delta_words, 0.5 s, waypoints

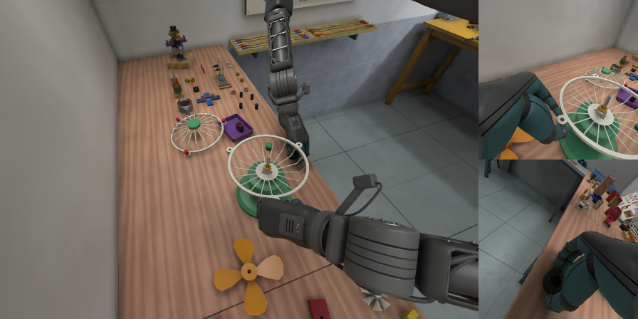R 173 543 486, 0 100 0, 33 0 -94, 50, tips 15 15 124, 24 79 125, 7 79 125, -10 41 65. L 71 414 230, 6 77 64, 100 0 -9, 7, tips 15 -32 124, 15 -64 125, 7 -44 74, -10 -41 66. Base. Camera 560, -1 76 64, 100 1 0

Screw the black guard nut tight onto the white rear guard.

R left 1 away 1 tipaway 0 close 10t500505500i500495500m499495500r500500500 L away 1 tipaway 0 close 4t501495499i500505499m500500500r500500500 B500500500
